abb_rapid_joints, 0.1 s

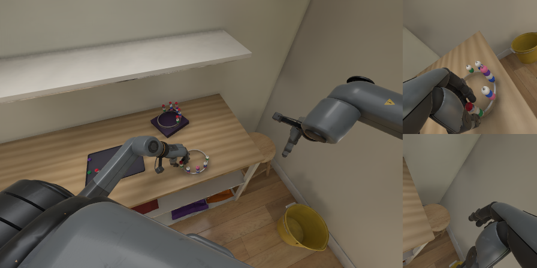R joints 70 71 -65 118 -125 81 -98, 520 -144 1073, 0 0 -100, 96 -28 0, 96, tips 17 -13 122, 29 106 123, 6 107 125, -18 107 121. L joints -19 30 3 108 -126 61 138, 410 246 848, -2 1 -100, -80 60 2, 20, tips 17 -28 124, 25 -66 124, 6 -65 124, -13 -40 66. Torso joints 751. Camera 121 28 1500, 58 23 -78, 36 -93 0
T_ROB_R: MoveAbsJ [69.9,70.5,-65.4,118.4,-125.2,81.1,-97.6], vmax, fine, tool0;
T_ROB_R: g_MoveTo 96.0;
T_ROB_R: Set_thumb [16.9,-12.7,121.9];
T_ROB_R: Set_index [29.1,106.0,123.5];
T_ROB_R: Set_middle [5.6,107.0,124.6];
T_ROB_R: Set_ring [-18.0,106.8,121.1];
T_ROB_L: MoveAbsJ [-19.1,30.1,3.1,108.2,-126.1,60.8,137.9], vmax, fine, tool0;
T_ROB_L: g_MoveTo 20.4;
T_ROB_L: Set_thumb [16.8,-28.3,123.5];
T_ROB_L: Set_index [25.2,-65.7,124.4];
T_ROB_L: Set_middle [5.6,-64.7,124.3];
T_ROB_L: Set_ring [-13.1,-40.0,66.0];
Set_torso [751.1];

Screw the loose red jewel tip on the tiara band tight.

T_ROB_R: MoveAbsJ [69.8,70.5,-65.4,118.4,-125.3,81.0,-97.6], vmax, fine, tool0;
T_ROB_L: MoveAbsJ [-24.1,18.3,5.7,117.0,-148.3,59.2,160.4], vmax, fine, tool0;
T_ROB_L: Set_thumb [17.1,-28.2,123.5];
T_ROB_L: Set_index [25.2,-64.8,124.4];
T_ROB_L: Set_ring [-13.3,-40.0,66.1];
